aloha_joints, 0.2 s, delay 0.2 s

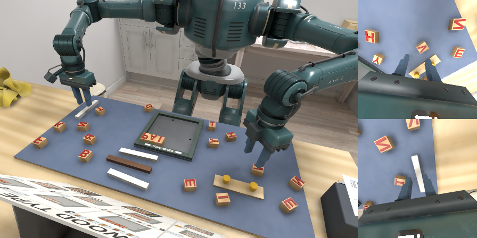R joints 81 79 -92 103 -94 80 25, 405 -424 837, 0 -1 -100, 0 -100 1, 29. L joints 89 40 -98 93 89 -82 -2, 495 189 858, 0 -1 -100, 82 58 0, 42. Torso joints 337. Base. Camera 894 75 1248, -76 -20 -61, -29 96 5
[1.561, 0.705, -1.703, 1.627, 1.556, -1.425, -0.033, 0.38, 1.417, 1.372, -1.611, 1.799, -1.648, 1.397, 0.434, 0.26, 0.337, 0.000, 0.000, 0.000]

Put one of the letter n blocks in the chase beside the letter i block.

[1.545, 0.906, -1.725, 1.582, 1.552, -1.396, -0.050, 0.38, 1.412, 1.370, -1.615, 1.797, -1.651, 1.390, 0.434, 0.26, 0.340, 0.000, 0.000, 0.000]
